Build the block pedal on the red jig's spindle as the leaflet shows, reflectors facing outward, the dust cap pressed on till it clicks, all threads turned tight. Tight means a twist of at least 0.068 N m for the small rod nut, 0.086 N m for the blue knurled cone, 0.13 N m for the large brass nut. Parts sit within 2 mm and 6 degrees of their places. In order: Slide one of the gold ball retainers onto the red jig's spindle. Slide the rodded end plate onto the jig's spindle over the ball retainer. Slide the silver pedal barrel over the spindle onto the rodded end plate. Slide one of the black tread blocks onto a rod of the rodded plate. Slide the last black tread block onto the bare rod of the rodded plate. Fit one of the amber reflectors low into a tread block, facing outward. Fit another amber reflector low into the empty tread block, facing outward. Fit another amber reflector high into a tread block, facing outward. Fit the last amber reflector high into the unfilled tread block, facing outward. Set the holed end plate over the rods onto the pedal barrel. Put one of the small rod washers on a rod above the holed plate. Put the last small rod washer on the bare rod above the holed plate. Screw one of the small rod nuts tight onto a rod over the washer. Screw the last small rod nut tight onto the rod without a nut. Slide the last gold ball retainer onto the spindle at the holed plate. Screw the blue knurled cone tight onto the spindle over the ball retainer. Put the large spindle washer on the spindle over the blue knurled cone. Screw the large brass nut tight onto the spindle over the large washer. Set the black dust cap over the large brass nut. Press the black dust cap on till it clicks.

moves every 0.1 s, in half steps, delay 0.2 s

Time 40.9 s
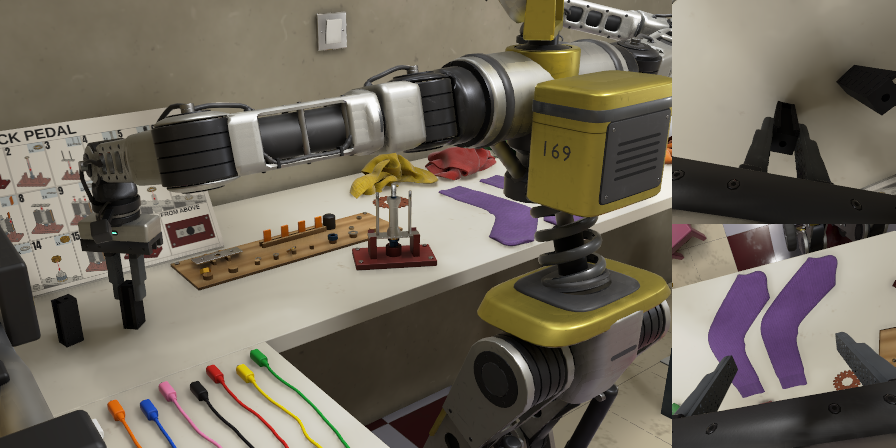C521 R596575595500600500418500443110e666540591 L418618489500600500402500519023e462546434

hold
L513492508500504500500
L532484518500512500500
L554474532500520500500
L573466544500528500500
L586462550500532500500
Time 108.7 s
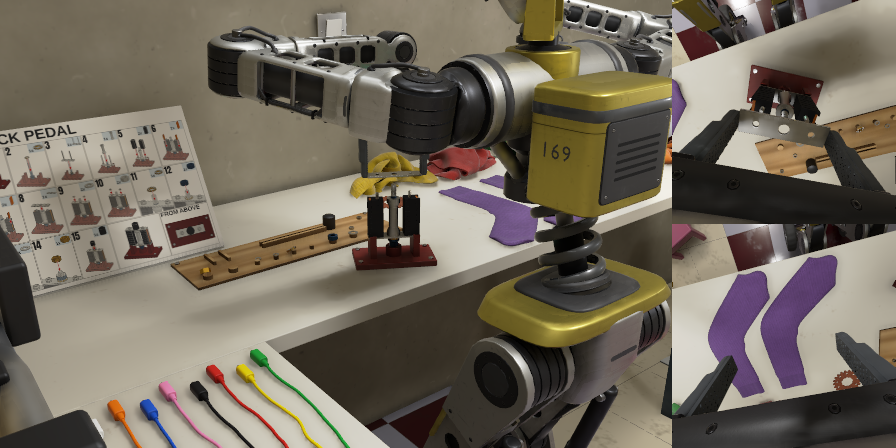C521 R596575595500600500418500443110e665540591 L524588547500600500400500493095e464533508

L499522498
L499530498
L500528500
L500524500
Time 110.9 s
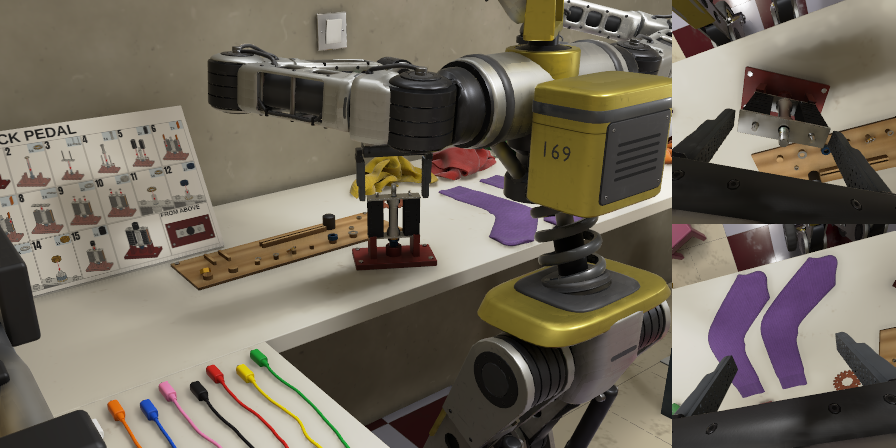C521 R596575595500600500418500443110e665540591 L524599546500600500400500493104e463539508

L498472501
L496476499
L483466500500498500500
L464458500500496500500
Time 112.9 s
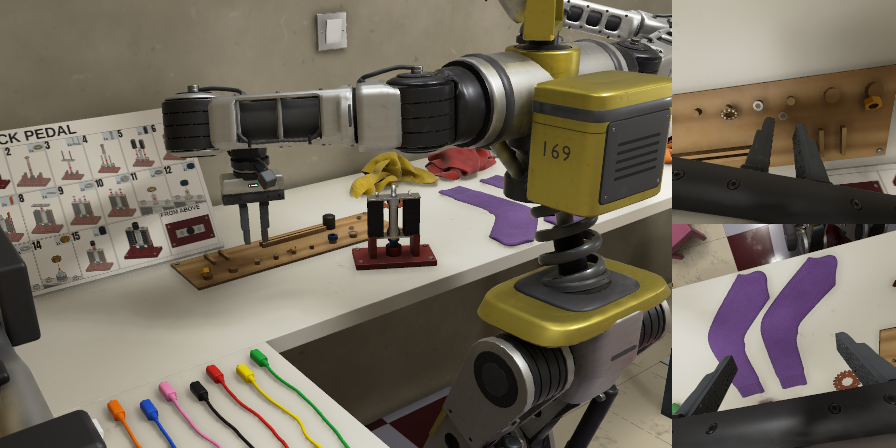C521 R596575595500600500418500443110e666540591 L460622547500600500403500476022e453549478

hold
L502498499
L502502499
L502514499
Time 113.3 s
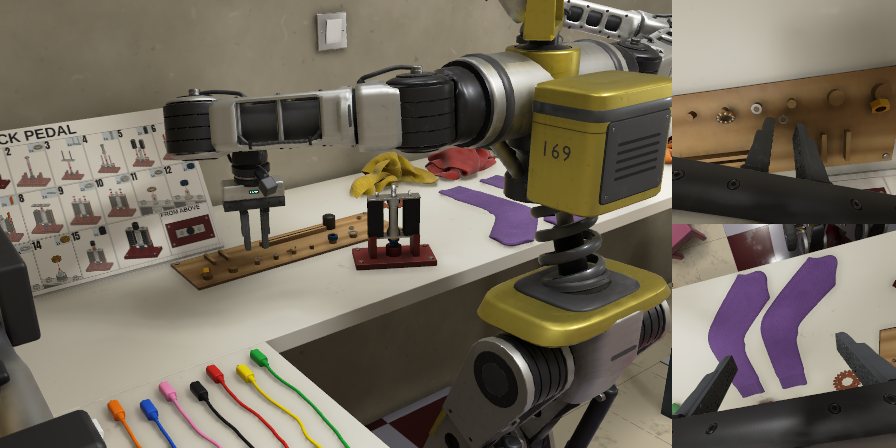C521 R596575595500600500418500443110e666540591 L460623548500600500403500476022e453550478

L502526499
L500528500
L500524500
L500514500
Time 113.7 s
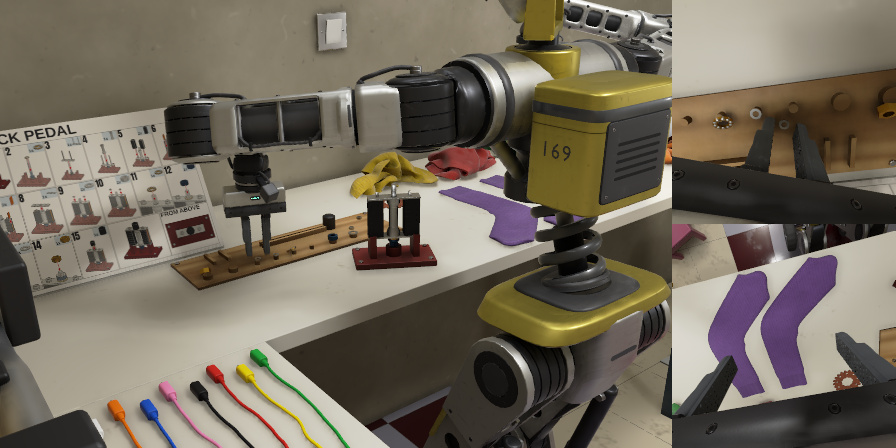C521 R596575595500600500418500443110e666540591 L460627548500600500403500476022e453552479

hold
L500504500500498500488
hold
hold
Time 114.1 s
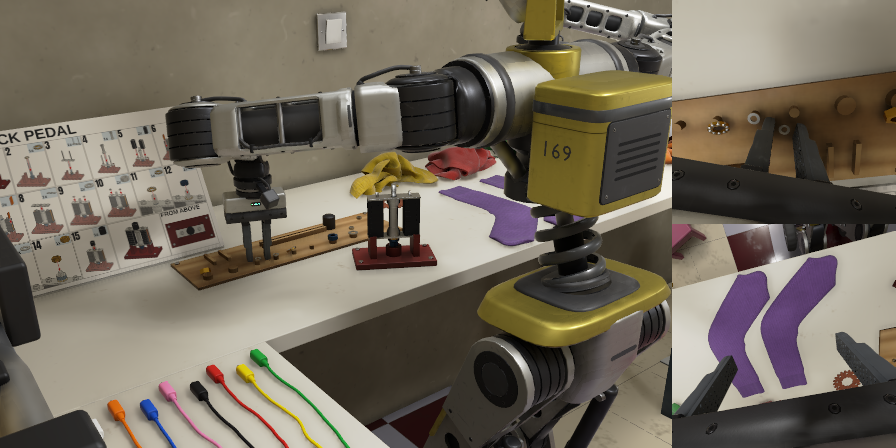C521 R596575595500600500418500443110e666540591 L460628548500600500403500475011e453552479

L500504500500500500497
hold
hold
hold
hold
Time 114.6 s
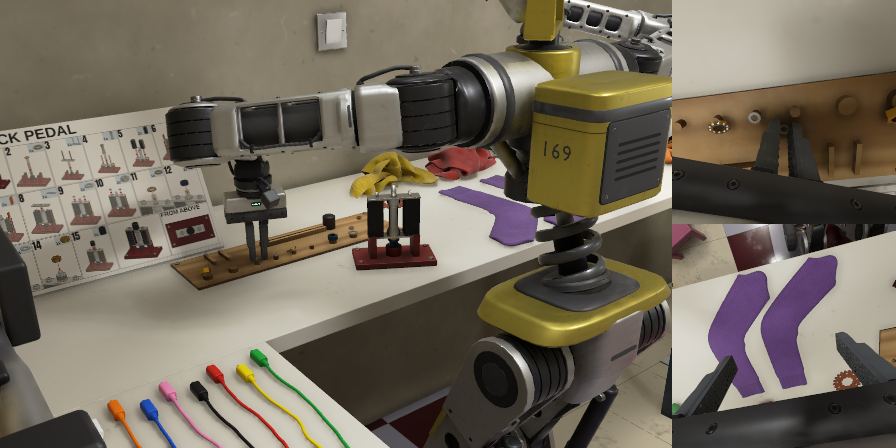C521 R596575595500600500418500443110e666540591 L461628548500600500403500475010e453552479

L500488500
L506470498500498500500
L521442499500494500500
L542422498500490500500
L566418500500482500500
L584424498500476500500e500468513
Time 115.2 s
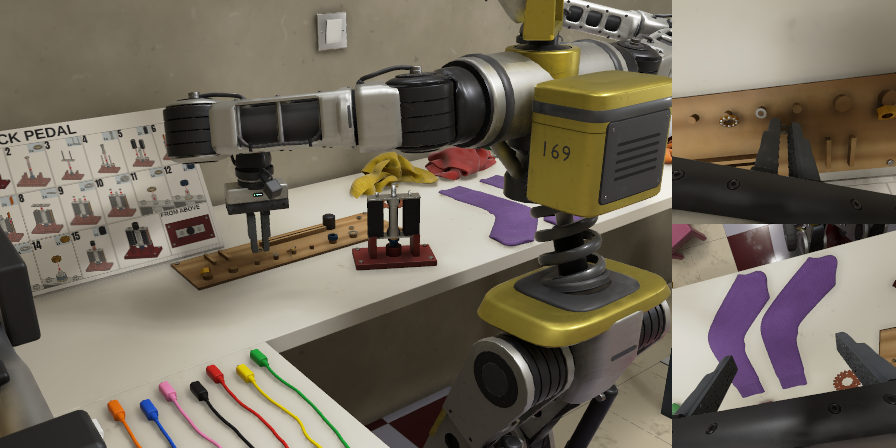C521 R596575595500600500418500443110e666540591 L464619548500600500404500472010e453548478

Re501496497 L595434498499474498500e502468525
L601442498499474498500
L602444495497472499500
L603444497500472500500
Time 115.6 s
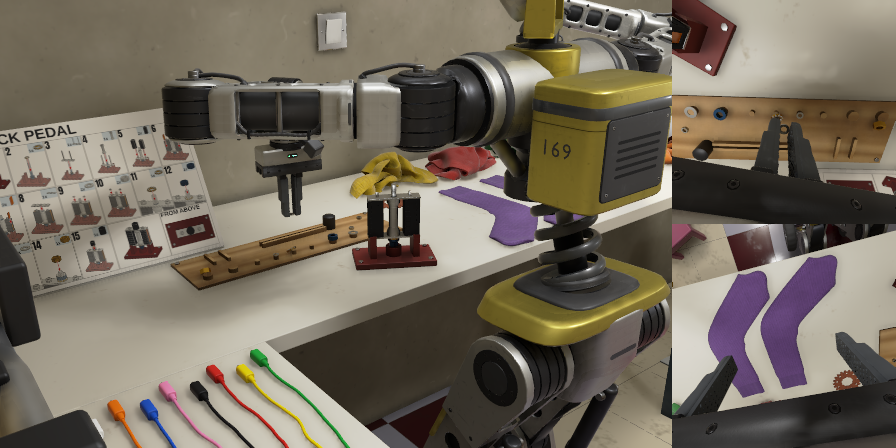C521 R596575595500600500418500442110e666539591 L480605547500600501409500458010e453543480

L603448497500472500500
L599452497499474498500
L582466498499478498500
L561484499499482498500
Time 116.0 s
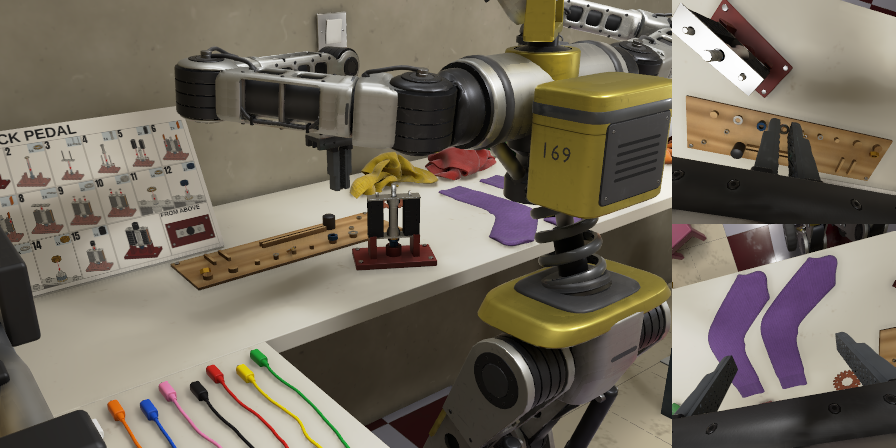C521 R596575595500600500418500443110e666539591 L503593546499600501420500440010e456538491

L534506499
L513522500e503502509
Re499506503 L502518499500498500500
hold
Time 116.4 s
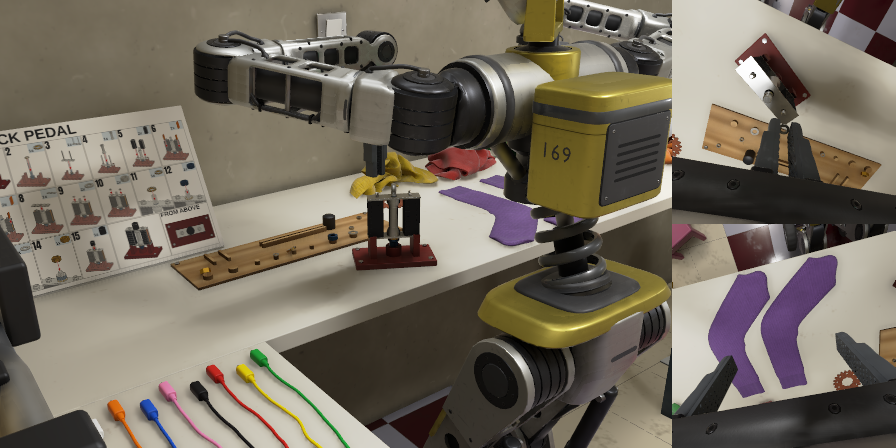C521 R596575595500600500418500443110e666539591 L517590546500600500428500431010e460535501

hold
hold
L500514500
L500526500
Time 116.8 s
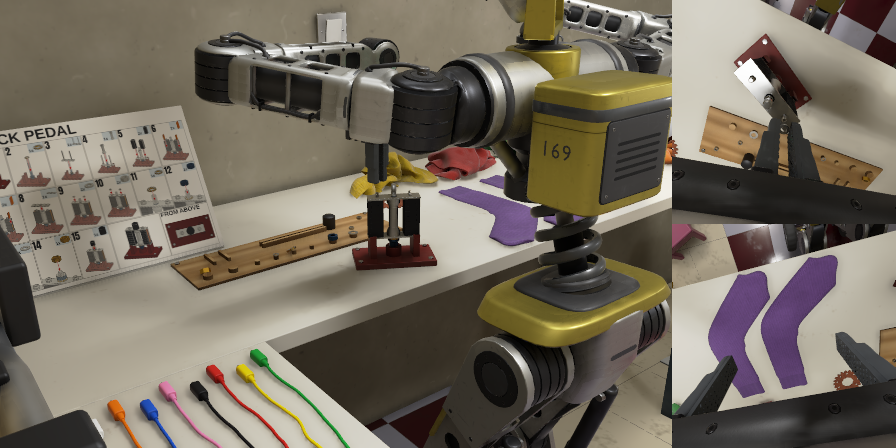C521 R596575595500600500418500443110e665540591 L517591546500600500429500430010e460534501

L500526500
L500520500
L502512499
hold
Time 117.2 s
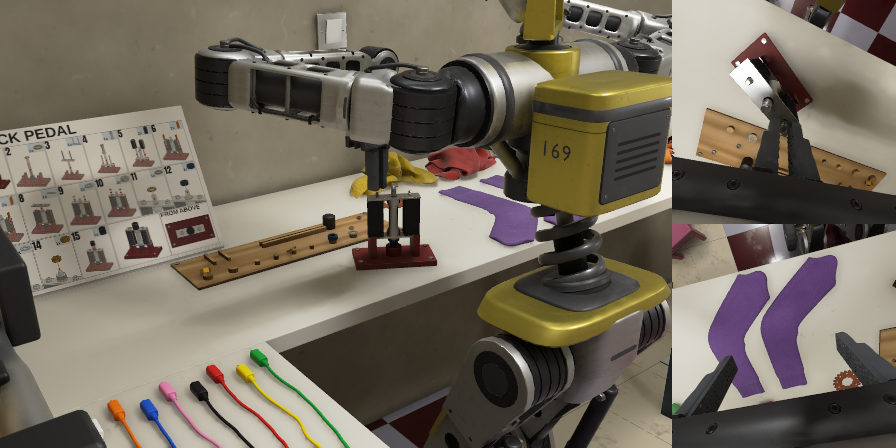C521 R596575595500600500418500443110e665540591 L517596546500600500429500430010e460537502

L500500500
hold
L500502500
L500506500
L500510500
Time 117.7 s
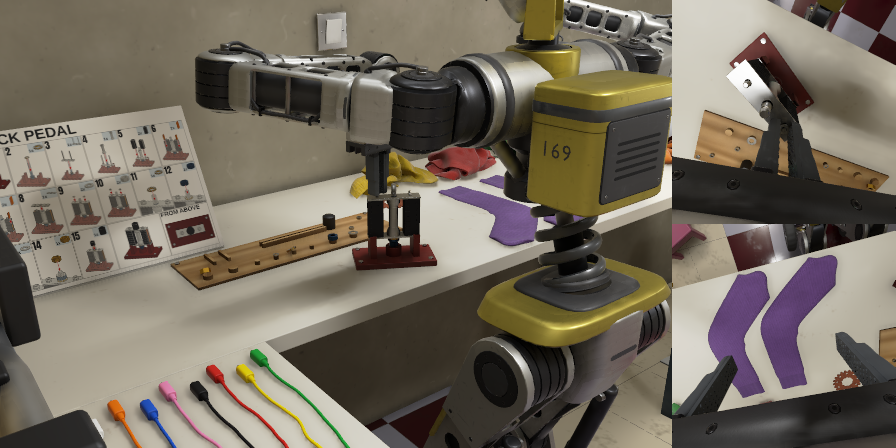C521 R596575595500600500418500443110e665540591 L517597546500600500429500430010e460538502

L500508500
hold
hold
L500500500500500500508
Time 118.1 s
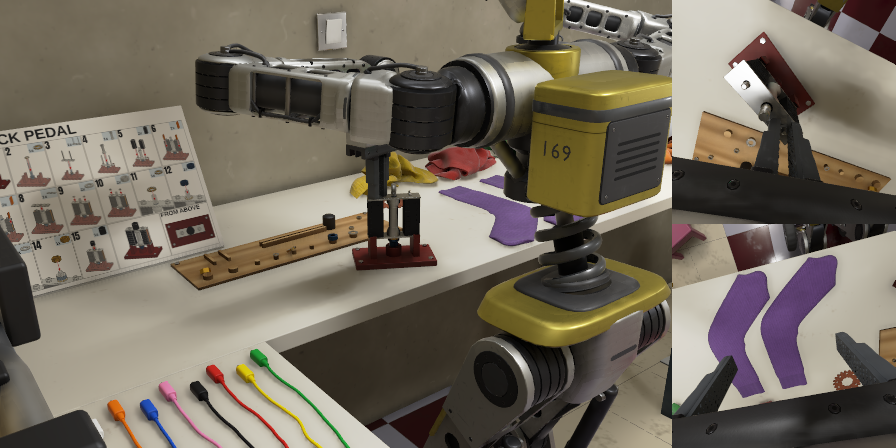C521 R596575595500600500418500443110e665540591 L517598546500600500429500430010e460538502

hold
hold
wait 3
L500484500
L500466500
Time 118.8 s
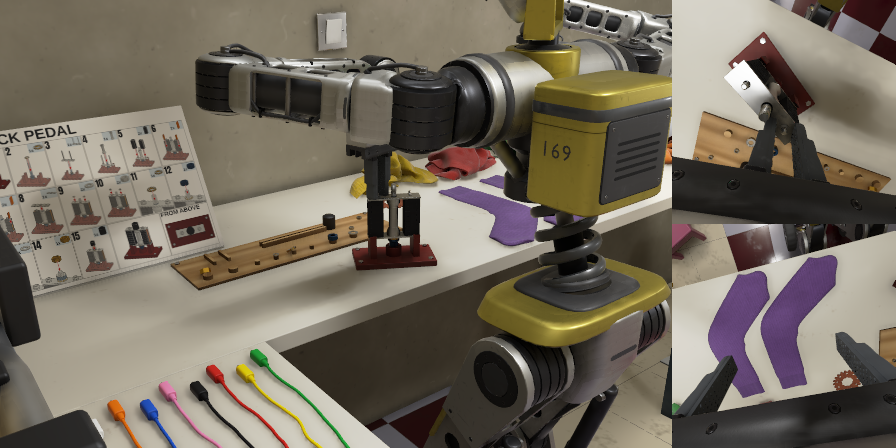C521 R596575595500600500418500443110e665540591 L517598546500600500429500430018e460538502

L500464500
L498472501
L487482500500498500500
L473494501500496500500
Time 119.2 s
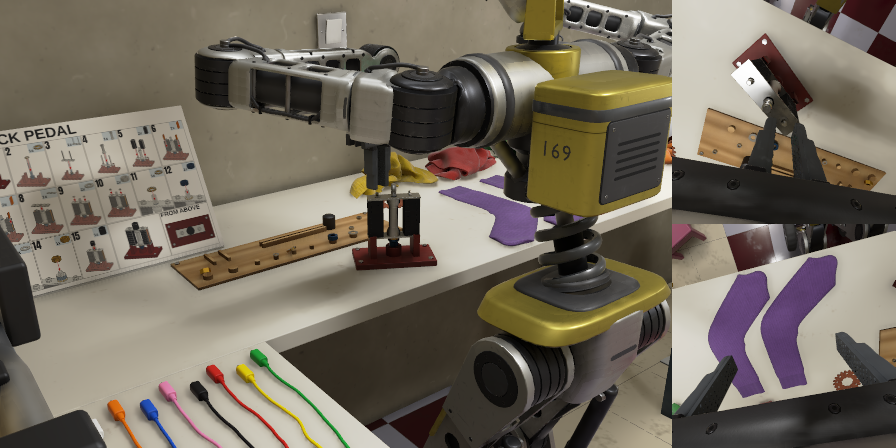C521 R596575595500600500418500443110e665540591 L517592546500600500429500430018e460535501

L449514501500490500500
L429532502500484500504
L413544501500482500500
L407550501500480500500
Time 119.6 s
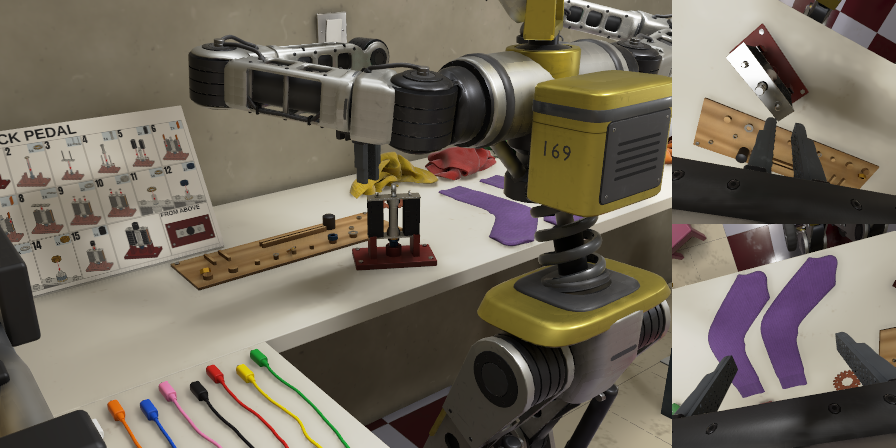C521 R596575595500600500418500443110e666540591 L509593546500600500433500426018e457537494

L405554502500480500500e486522448
L406554504500480500500e491520457
L408554503500482500500e494520466
L414554503500482500500e496518476
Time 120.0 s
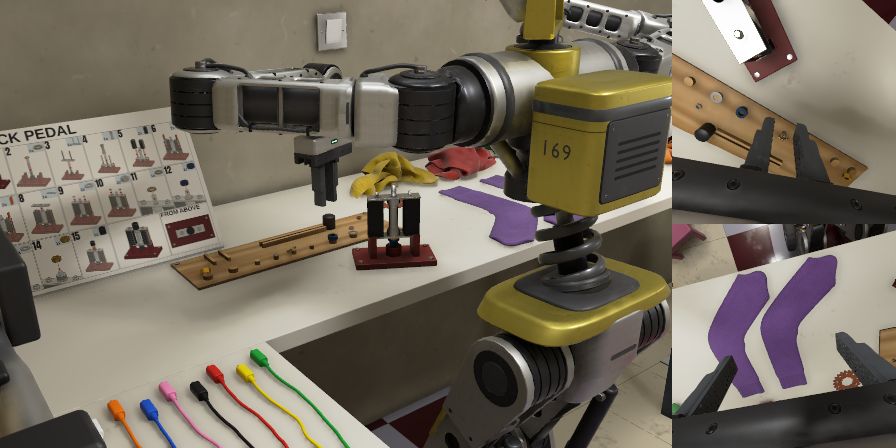C521 R596575595500600500418500443110e666539591 L488604547500600500445500417022e453543482

L430548501501486502500e499516485
L451544500501490502500
L475538501501494502500
L492530501
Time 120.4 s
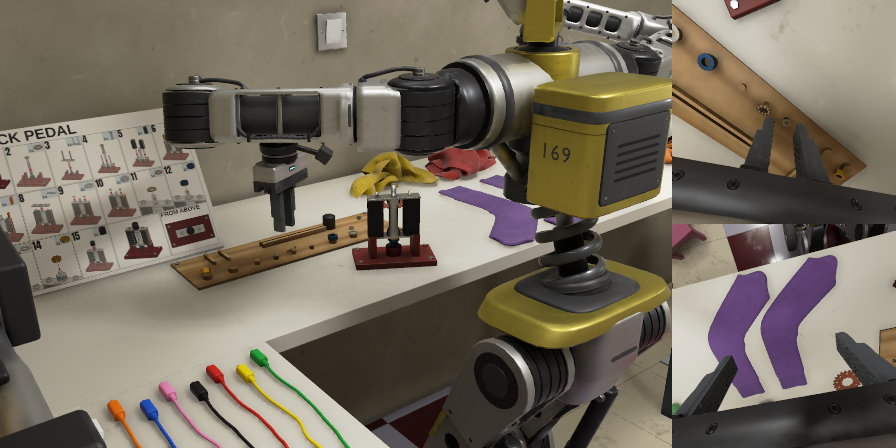C521 R596575595500600500418500443110e665540591 L471615547500600500455500411022e453547478

L501516502
hold
hold
hold
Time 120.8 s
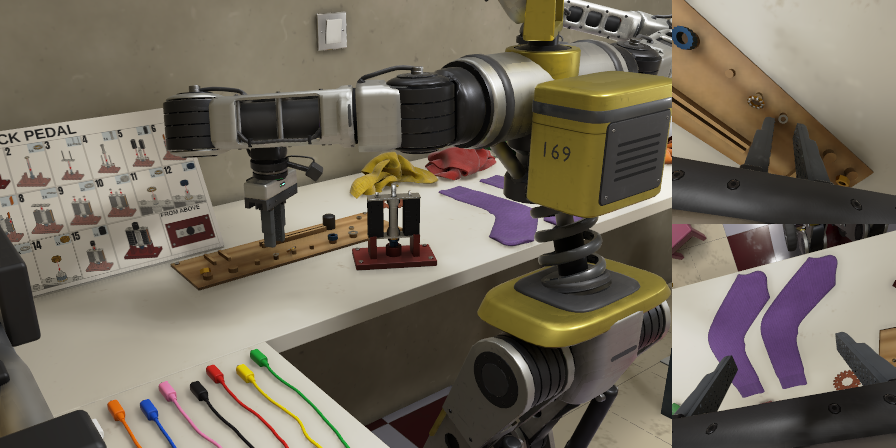C521 R596575595500600500418500443110e665540591 L469621547500600500457500410022e453549479

L500512500
L498526501
L498530501
L500524500
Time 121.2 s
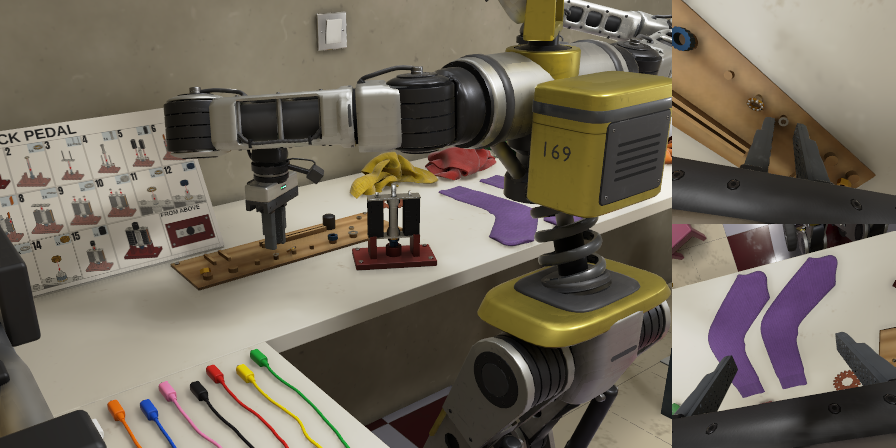C521 R596575595500600500418500443110e665540591 L469623547500600500457500410022e453549479

L500512500
hold
hold
L502500499500500500487
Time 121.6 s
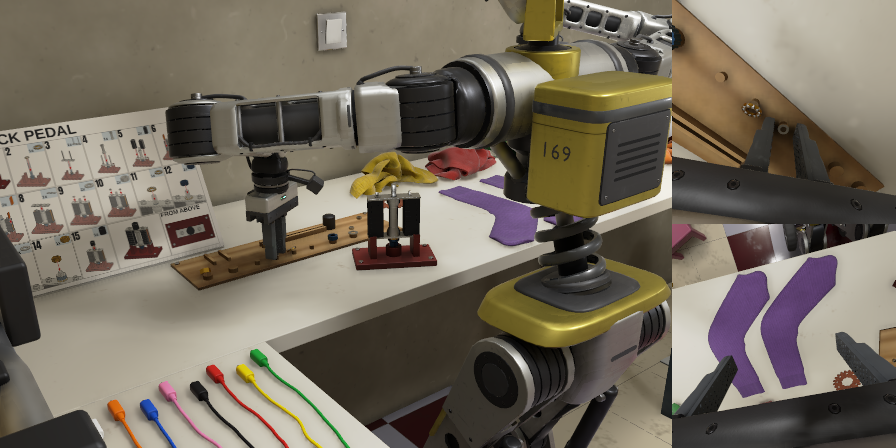C521 R596575595500600500418500443110e665540591 L469627547500600500457500410022e453551480

hold
L500500500
hold
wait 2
L500490500
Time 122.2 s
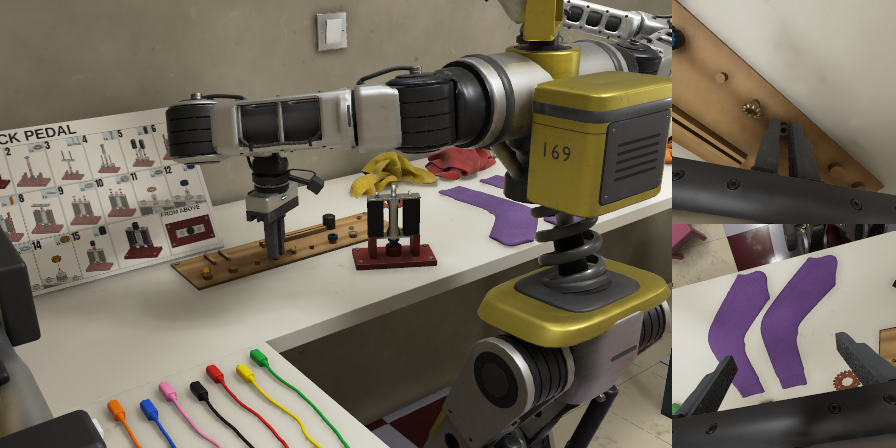C521 R596575595500600500418500443110e665540591 L469627547500600500457500410011e453551480

L500478500
L500474500
L504474501
L520458502
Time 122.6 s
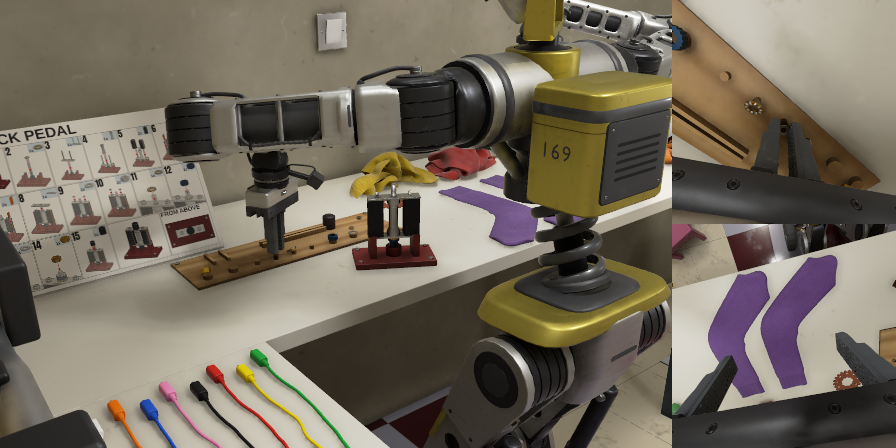C521 R596575595500600500418500443110e665540591 L469623547500600500457500410011e453550479

L538442499
L561434499e500470513
L580436499e504468522
L592442501
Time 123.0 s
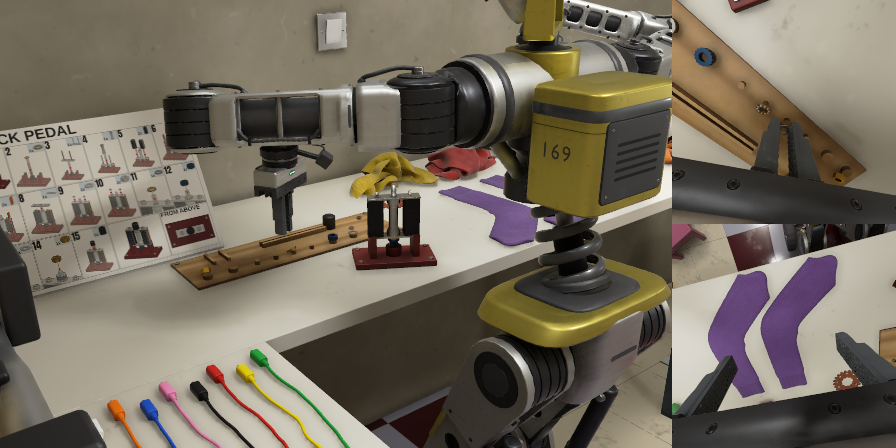C521 R596575595500600500418500443110e665540591 L475613547500600500457500410011e453547479

L597448499
L597450499
L597450499
L598452501
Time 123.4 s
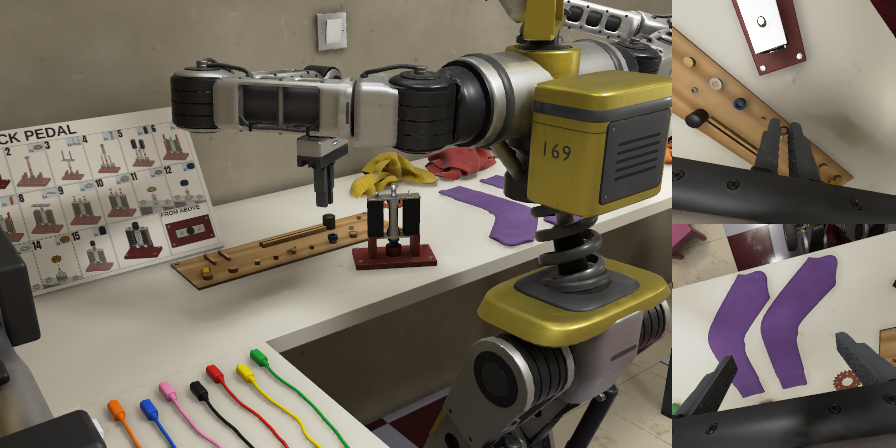C521 R596575595500600500418500443110e665540591 L498599547499600500457500410011e455540489

L598452501e530464568
L597458499499500498500
L593466499
L574484499
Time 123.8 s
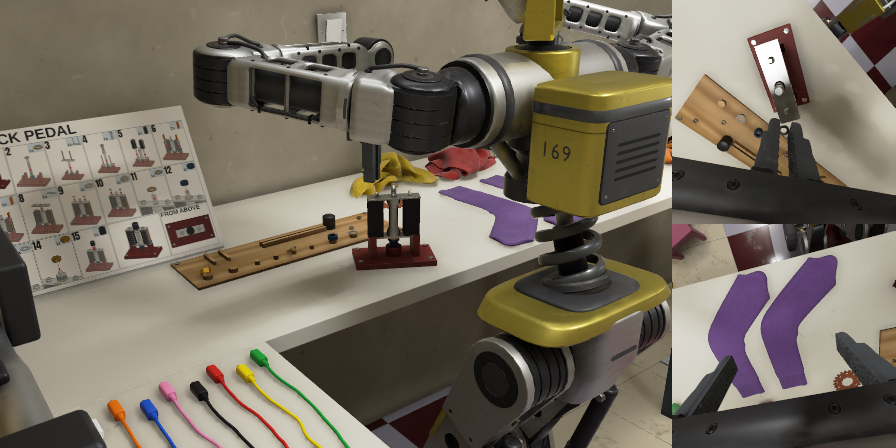C521 R596575595500600500418500443110e665540591 L520589547499600500457500410011e462533504

L549504500
L525522499
L509528501
L501520502
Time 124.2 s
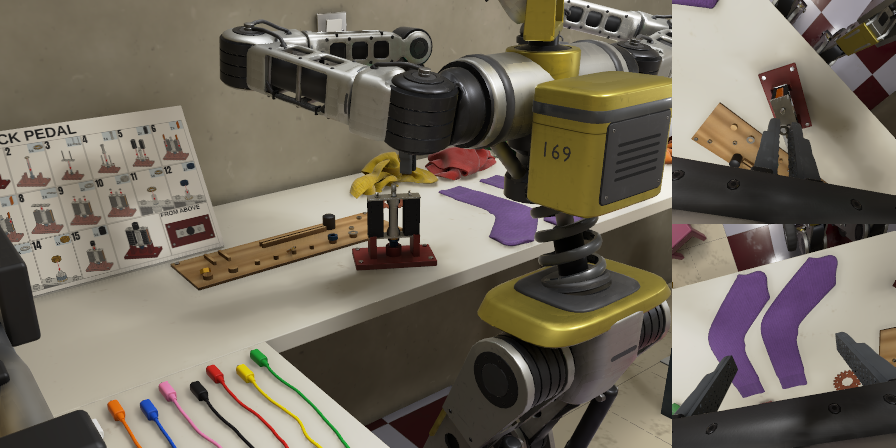C521 R596575595500600500418500443110e665540591 L531588547500600500457500410011e467531513

hold
hold
hold
L499512498
L501524497
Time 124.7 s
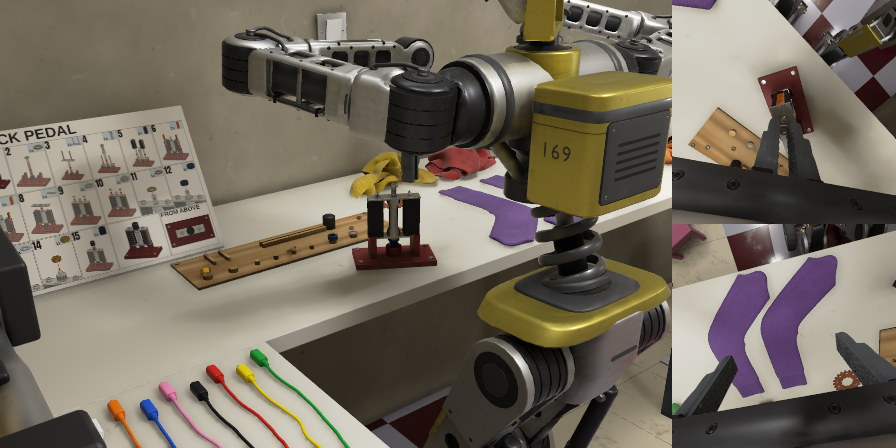C521 R596575595500600500418500443110e665540591 L532591547500600500457500410011e468534514

L502526499
L500522500
L500512500
hold
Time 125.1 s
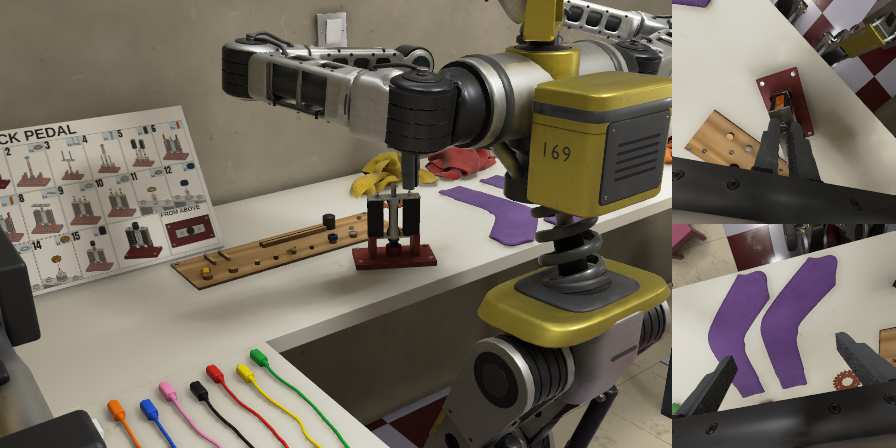C521 R596575595500600500418500443110e665540591 L532596547500600500457500410011e468536514

hold
L500506500
L500512500
hold
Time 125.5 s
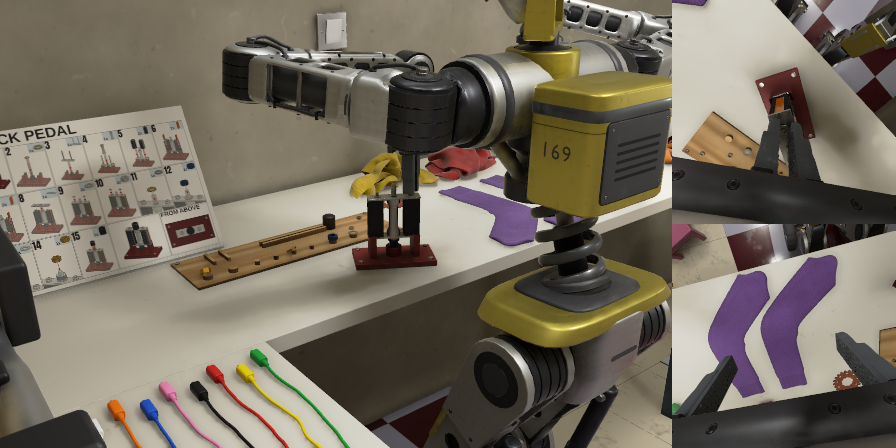C521 R596575595500600500418500443110e665540591 L532597547500600500457500410011e468537515

hold
hold
L500500500500500500507
hold
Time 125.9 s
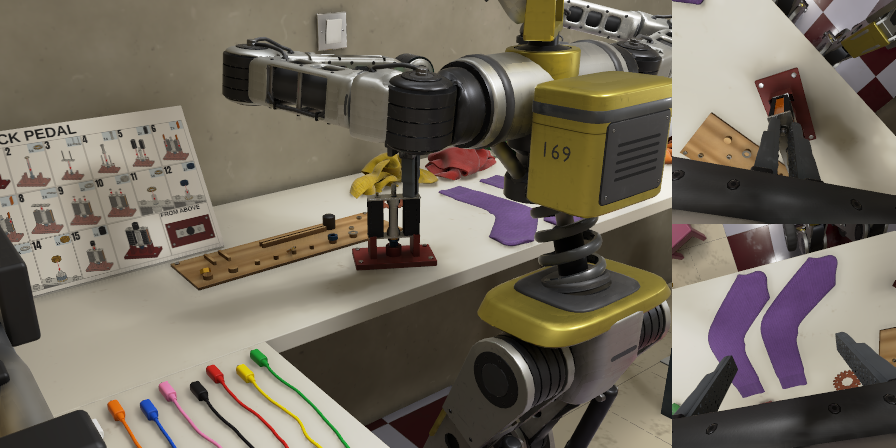C521 R596575595500600500418500443110e665540591 L532598547500600500457500410011e468538515

hold
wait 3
L500488500
L500474500
L500474500
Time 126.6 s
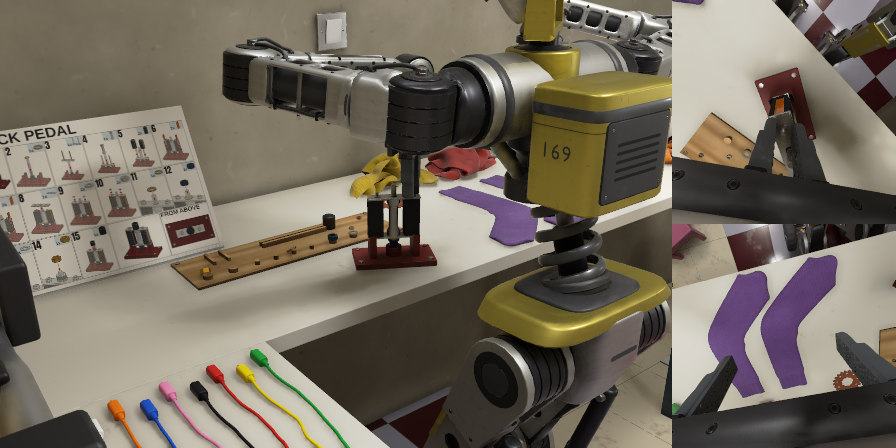C521 R596575595500600500418500443110e665540591 L532598547500600500457500410018e468537515

L499478503
L493470511
L484466521500498500500
L470486540e498490494
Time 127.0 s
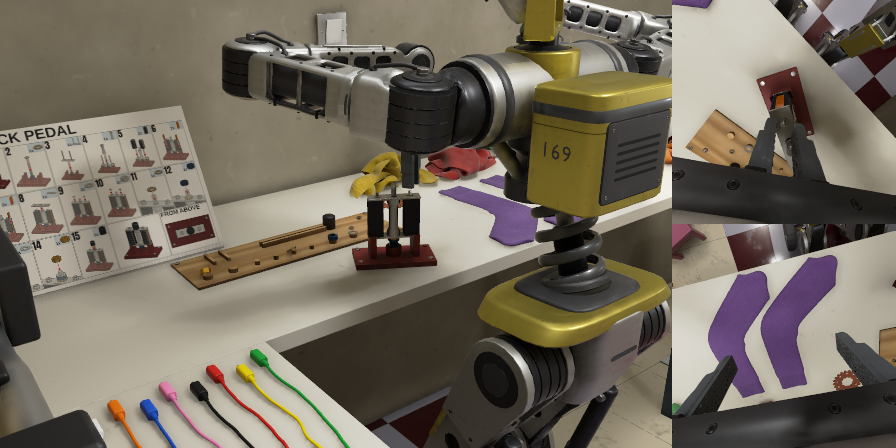C521 R596575595500600500418500443110e665540591 L532592547500600500456500410018e468534514

L457514558500496500503
L450540569500496500500
L447558572500496500500
L448566574500496500500
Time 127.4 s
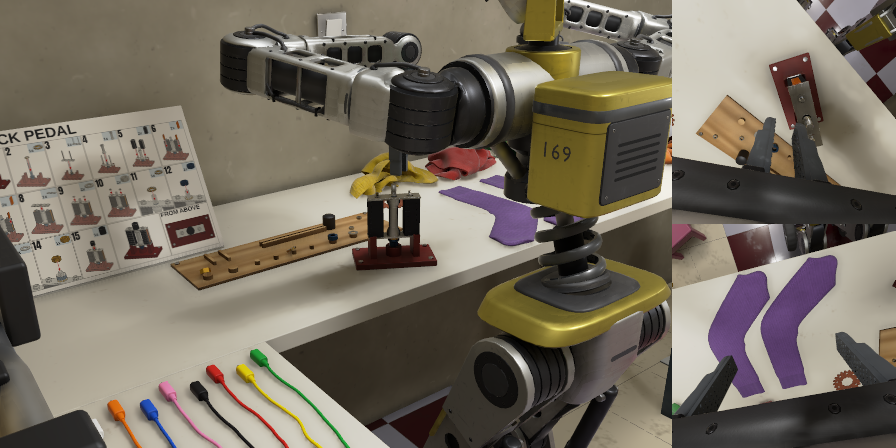C521 R596575595500600500418500443110e665540591 L524591557500600500459500409021e467535514

L450568573501496502500
L453568570503496501500
L453568565502496499500e519534523
L462562554e517526519
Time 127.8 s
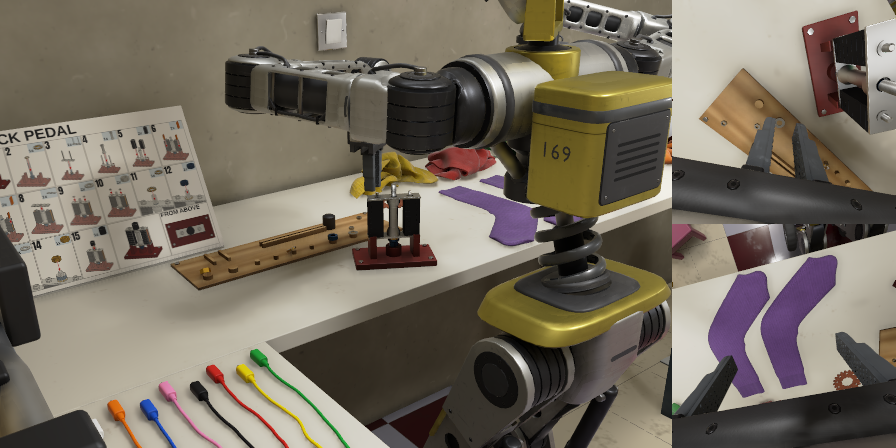C521 R596575595500600500418500443110e665540591 L513606573500600499462499408021e469544518

Re502500499 L474554539503498501500
L487542522
L496530508
L500520500
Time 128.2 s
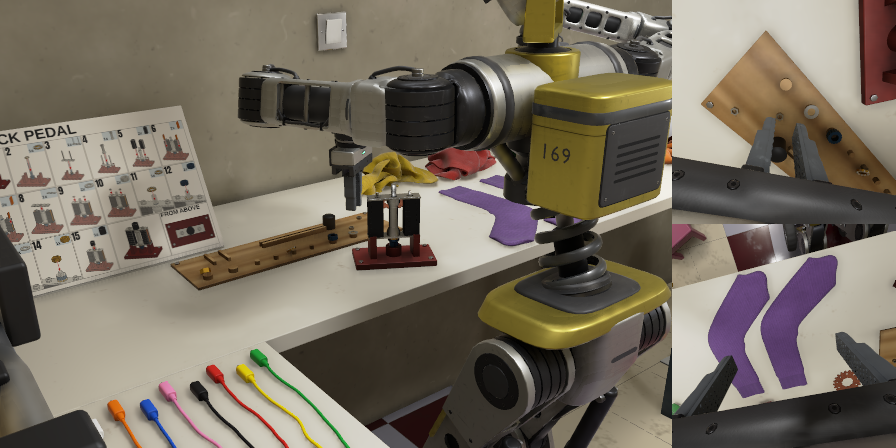C521 R596575595500600500418500443110e665540591 L506617583500600499463500407021e472549521

hold
hold
hold
hold
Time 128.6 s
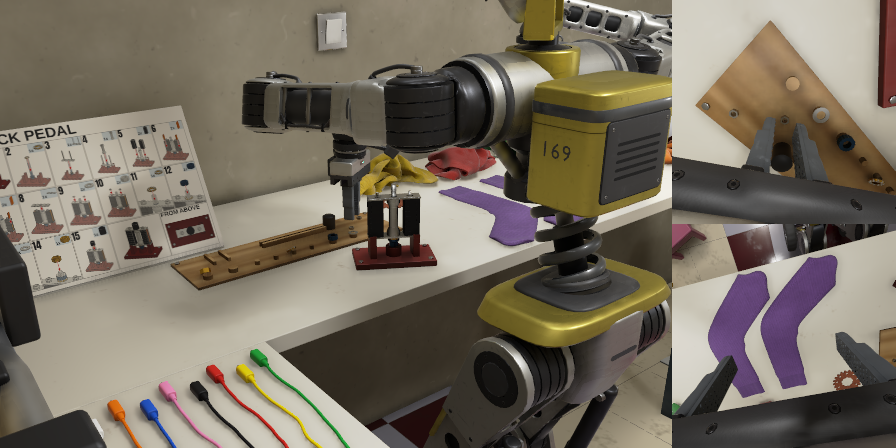C521 R596575595500600500418500443110e666540591 L505622584500600500463500407021e473551521

L498512501500488500500
L497526499500480500500
L499530498498486501500
L500526500500494500500
L500516500
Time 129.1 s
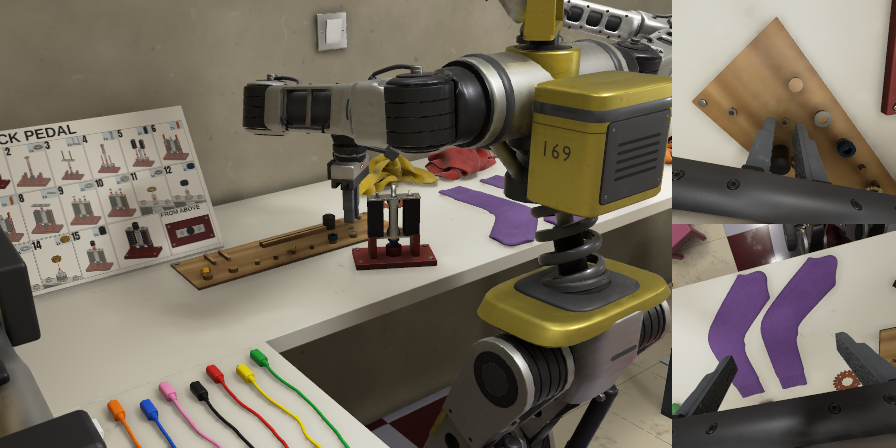C521 R596575595500600500418500443110e666540591 L505625584500600500472500404021e474553522

hold
hold
L500498500500500500479
hold
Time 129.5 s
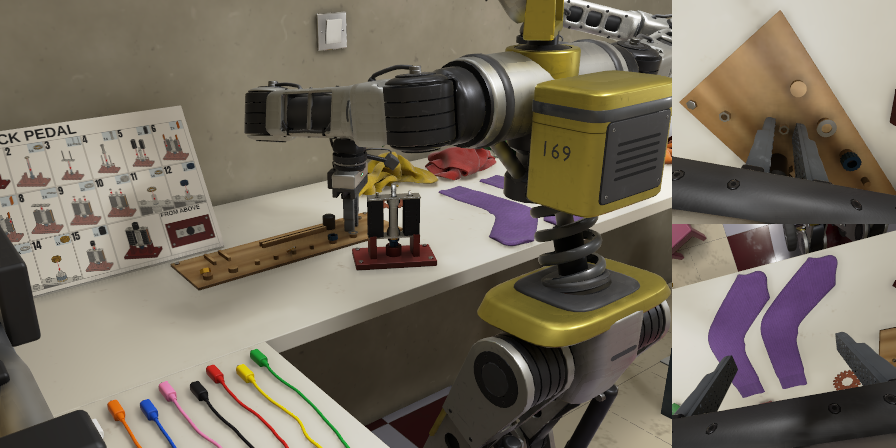C521 R596575595500600500418500443110e666540591 L505628584500600500473500404021e474555521

hold
hold
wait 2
L502488495500498500500
L504472488500494500500
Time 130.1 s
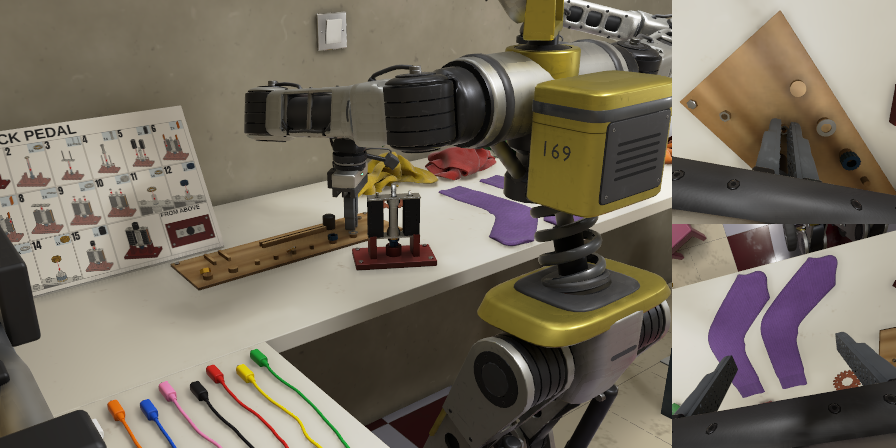C521 R596575595500600500418500443110e666540591 L505628584500600500473500404009e474554521

L510452469500484500500
L516434450498474501500
L519424434498468501500
L523420426499464498500
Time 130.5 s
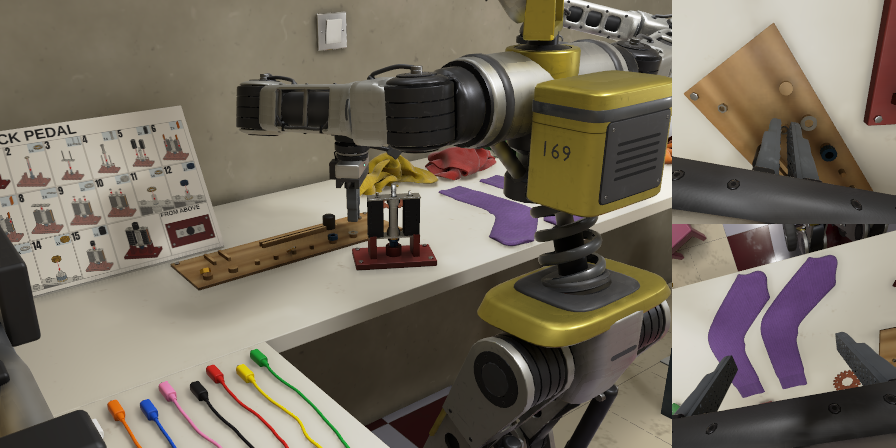C521 R596575595500600500418500443110e666540591 L507618577500600500485500401009e470549517

L523418422499462498500e473450459
L525418421497460499500
L526422423497460499500
L523428426498462501500
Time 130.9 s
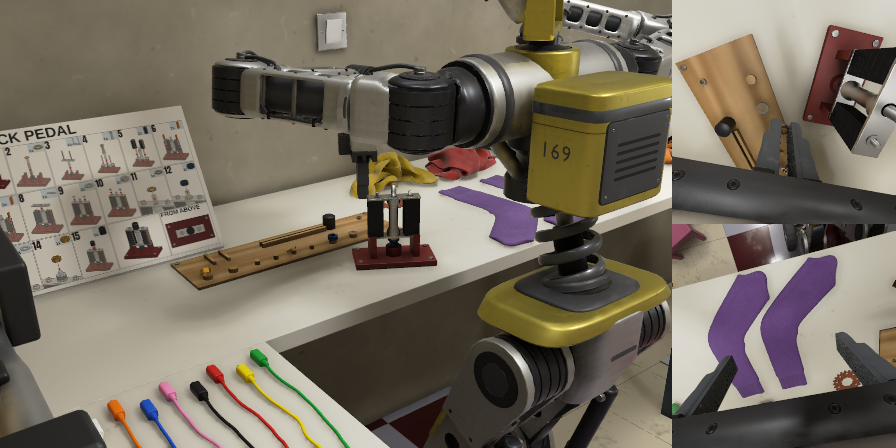C521 R596575595500600500418500443110e666540591 L512600561500600501513501401009e463539508

L518446436498470501500
L515468452497478499500
L510496473497486499500
L503516490
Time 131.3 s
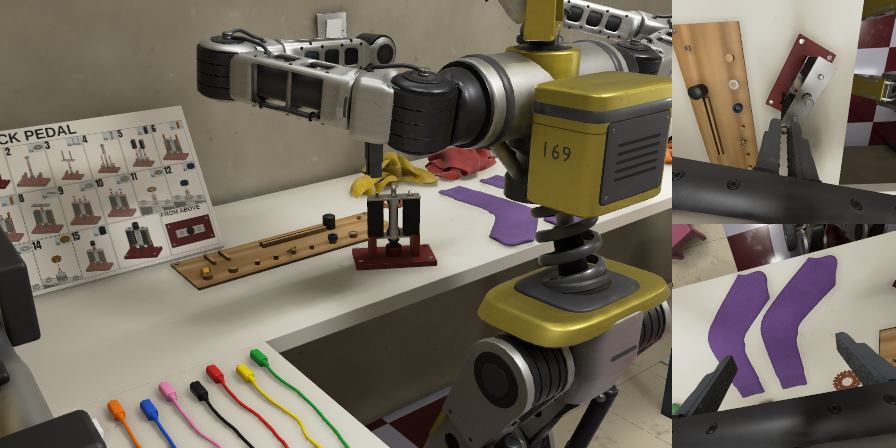C521 R596575595500600500418500443110e665540591 L516589548500600501534501406009e461533502

L500516500
L500506500
hold
hold
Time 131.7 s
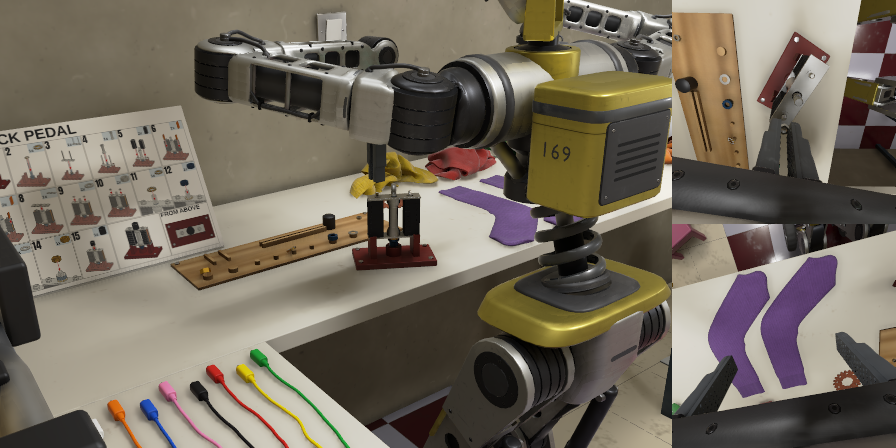C521 R596575595500600500418500443110e665540591 L517590546500600500538500408009e460534501

L501516502
L503530501
L502530499
L500524500
L500514500
